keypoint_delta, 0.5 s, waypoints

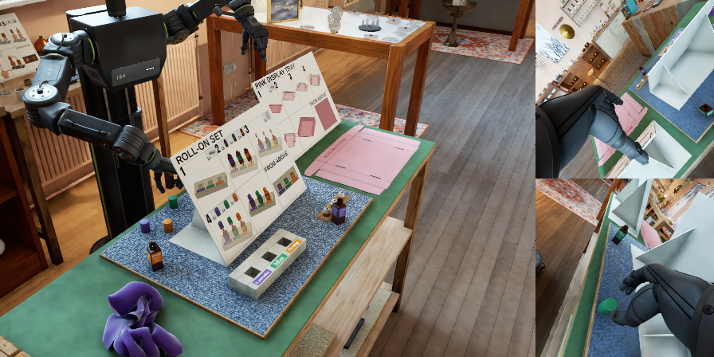R -275 739 1158, 0 100 1, 83 0 55, 36, tips 13 16 104, 20 64 105, 5 64 105, -8 34 55, -17 33 50. L -42 461 1495, 0 100 0, -71 0 70, 60, tips 13 11 103, 13 -88 104, 5 -37 62, -8 -34 56, -18 -33 50. Base. Camera 1678, 0 52 85, 100 0 0

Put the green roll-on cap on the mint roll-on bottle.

R503508502497501495504501500t500497500i500502500m500501500r500500500l499500500 L501500500496500503502501497t500500500i500499500m500500500r500500500l500500500 B500500500
